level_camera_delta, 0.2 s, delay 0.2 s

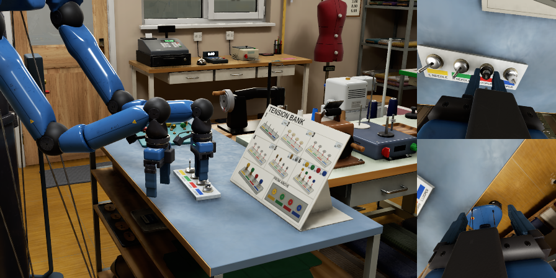R -138 550 1342, 0 100 0, -28 0 -96, 94. L -18 602 1574, 0 100 0, 34 0 -94, 29. Base. Camera 652, 0 29 96, 100 -1 0

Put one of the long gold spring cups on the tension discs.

R500500500 L498464515500500500500 B500500500
